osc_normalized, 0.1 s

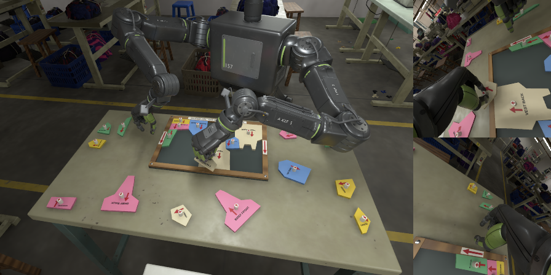R 470 -177 60, 0 0 -100, 21 -98 0, 15, tips 15 26 124, 15 68 125, 7 44 74, -10 40 66, -21 39 60. L 477 84 69, 1 -1 -100, -73 69 -1, 2, tips 15 -34 124, 16 -56 125, 7 -45 64, -10 -41 58, -22 -41 52. Base. Camera 867 366 608, -60 -42 -69, -55 84 -3

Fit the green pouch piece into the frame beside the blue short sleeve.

[0.037, -0.176, -0.002, -0.002, 0.000, -0.138, 0.69, 0.000, 0.000, 0.000, 0.000, 0.000, 0.000, 0.000, 0.000, 0.000, 0.000, 0.000, 0.000, 0.000, 0.000, 0.000, 0.006, -0.175, -0.003, 0.004, -0.004, 0.115, 1.00, 0.000, 0.000, 0.000, 0.000, 0.000, 0.000, 0.000, 0.000, 0.000, 0.000, 0.000, 0.000, 0.000, 0.000, 0.000, 0.000, 0.000, 0.000]
